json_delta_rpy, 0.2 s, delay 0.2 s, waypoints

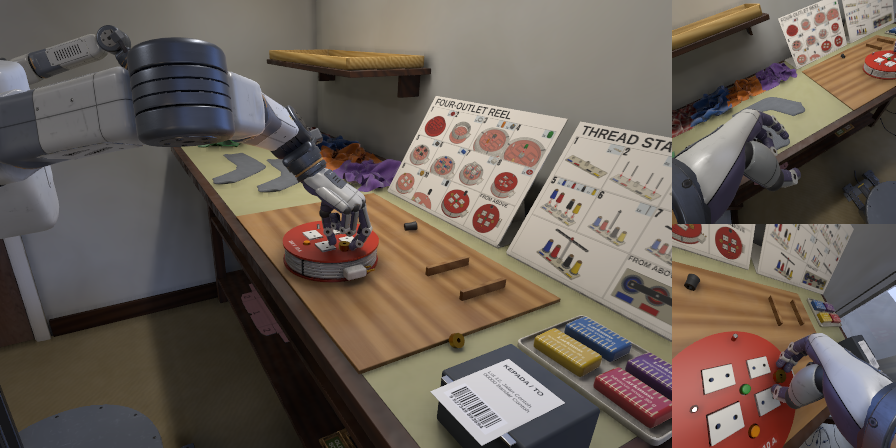R 572 -336 873, -1 0 -100, 65 -76 -1, 26, tips 14 26 125, 24 67 125, 7 67 125, -10 40 63, -21 39 59. L 422 360 1030, -10 -36 -93, -97 23 2, 27, tips 15 -14 124, 21 -77 125, 6 -34 76, -9 -32 67, -20 -34 61. Base. Camera 162 -966 1225, 49 78 -39, 85 -53 0

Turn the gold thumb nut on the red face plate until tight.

{"right": {"position": {"x": -0.9, "y": -1.7, "z": 1.2}, "rotation": {"roll": 0.0, "pitch": -0.3, "yaw": 65.3}, "grip": 0.28, "thumb": {"thumb_x": 0.1, "thumb_y": 0.1, "thumb_z": 0.0}, "index": {"index_x": 0.6, "index_y": 0.5, "index_z": 0.1}, "middle": {"middle_x": 0.1, "middle_y": 0.1, "middle_z": 0.0}, "ring": {"ring_x": 0.0, "ring_y": 0.0, "ring_z": 2.6}, "little": {"little_x": 0.1, "little_y": 0.2, "little_z": 0.8}}, "left": {"position": {"x": 0.5, "y": -0.6, "z": 0.7}, "rotation": {"roll": 0.2, "pitch": 0.1, "yaw": 0.2}, "grip": 0.29, "thumb": {"thumb_x": -0.8, "thumb_y": -0.2, "thumb_z": 0.0}, "index": {"index_x": 0.0, "index_y": 0.1, "index_z": 0.0}, "middle": {"middle_x": 0.0, "middle_y": 0.3, "middle_z": 0.2}, "ring": {"ring_x": 0.5, "ring_y": 0.6, "ring_z": 1.4}, "little": {"little_x": 1.3, "little_y": 0.2, "little_z": 0.6}}, "base": {"forward": -0.7, "left": 0.0, "turn_left": 0.0}}
